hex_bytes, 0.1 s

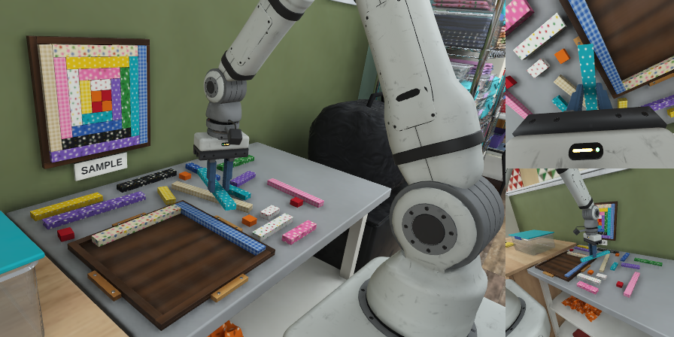R -43 358 774, 0 100 1, -91 0 -42, 24. Base. Camera 434, 4 37 93, 100 -9 0

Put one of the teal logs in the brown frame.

9008898247F98006F1D39800800800
